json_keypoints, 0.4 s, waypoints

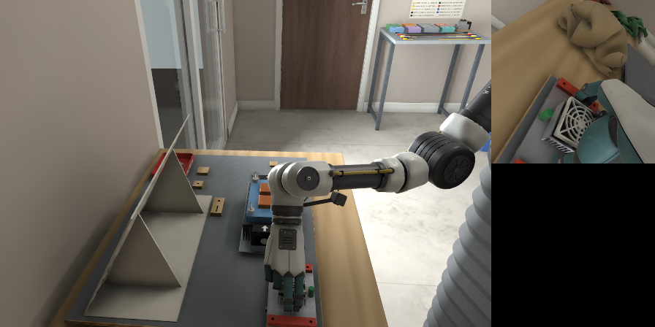R 544 -88 865, 0 0 -100, 31 95 0, 71, tips 15 4 124, 24 89 125, 6 90 125, -10 40 66, -21 39 59. Base. Camera 728 378 1466, -17 -84 -52, -98 21 -2
{"arm": {"points": [544.6, -88.3, 984.8, 529.9, -131.1, 864.7, 558.2, -45.0, 864.8], "thumb": [14.6, 3.9, 124.4], "index": [23.8, 89.5, 125.4], "middle": [6.1, 89.6, 125.4], "ring": [-9.8, 40.3, 66.3], "little": [-21.4, 38.7, 59.4]}, "base": [0.0, 0.0, 0.000]}

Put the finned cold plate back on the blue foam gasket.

{"arm": {"points": [544.3, -88.5, 984.6, 533.3, -120.3, 864.5, 554.5, -56.0, 864.6], "thumb": [14.6, 16.4, 124.4], "index": [23.8, 77.0, 125.4], "middle": [6.1, 77.2, 125.4], "ring": [-9.9, 40.3, 66.4], "little": [-21.3, 38.6, 59.3]}, "base": [0.0, -0.1, 0.000]}
